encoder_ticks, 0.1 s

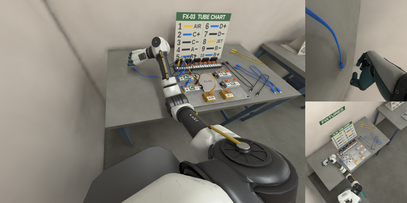R joints 54 17 79 64 -85 -113, 709 -212 59, 78 18 -60, -23 97 -1, 12, tips 18 28 106, 17 66 108, 7 44 74, -10 40 66, -21 39 60. Torso joints 208. Base. Head -27 48. Camera 143 -39 486, 46 -30 -84, -44 -89 8
2666,2239,2949,2775,1079,768,12,18,28,106,17,66,108,7,44,74,-10,40,66,-21,39,60,208,0,0,2048,1742,2594

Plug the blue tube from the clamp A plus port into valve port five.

2657,2235,2941,2771,1092,768,11,18,27,106,18,65,107,7,44,73,-10,40,66,-21,39,60,208,0,0,2048,1742,2594
